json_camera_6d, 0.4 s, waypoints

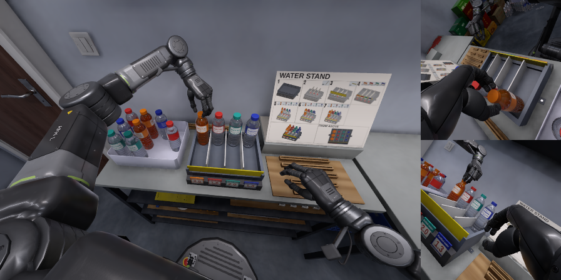R 251 123 471, -28 0 96, -30 -95 -9, 16, tips 15 31 124, 24 62 126, 6 62 126, -10 40 66, -21 39 60. L -42 -114 579, 1 67 74, -79 -45 42, 33, tips 15 -23 124, 24 -71 125, 6 -71 125, -10 -40 66, -22 -39 59. Base. Head 19 45. Camera 586, -2 -67 -74
{"right": {"position": [0.251, 0.123, 0.471], "rotation": [-0.912, 0.311, -0.269, -0.299, -0.950, -0.086], "gripper": 0.016, "thumb": [0.015, 0.031, 0.124], "index": [0.024, 0.062, 0.126], "middle": [0.006, 0.062, 0.126], "ring": [-0.010, 0.040, 0.066], "little": [-0.021, 0.039, 0.060]}, "left": {"position": [-0.042, -0.114, 0.579], "rotation": [-0.612, 0.593, -0.523, -0.790, -0.448, 0.418], "gripper": 0.033, "thumb": [0.015, -0.023, 0.124], "index": [0.024, -0.071, 0.125], "middle": [0.006, -0.071, 0.125], "ring": [-0.010, -0.040, 0.066], "little": [-0.022, -0.039, 0.059]}, "base": [0.000, 0.000, 0.000], "head": [0.326, 0.783]}

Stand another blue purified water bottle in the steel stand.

{"right": {"position": [0.250, 0.123, 0.470], "rotation": [-0.912, 0.312, -0.268, -0.299, -0.950, -0.086], "gripper": 0.016, "thumb": [0.015, 0.031, 0.124], "index": [0.024, 0.062, 0.126], "middle": [0.006, 0.062, 0.126], "ring": [-0.010, 0.040, 0.066], "little": [-0.021, 0.040, 0.060]}, "left": {"position": [-0.077, -0.133, 0.577], "rotation": [-0.094, 0.737, -0.669, -0.995, -0.058, 0.077], "gripper": 0.033, "thumb": [0.015, -0.022, 0.124], "index": [0.024, -0.071, 0.125], "middle": [0.007, -0.072, 0.126], "ring": [-0.010, -0.040, 0.066], "little": [-0.021, -0.039, 0.059]}, "base": [0.000, 0.000, 0.000], "head": [0.325, 0.782]}
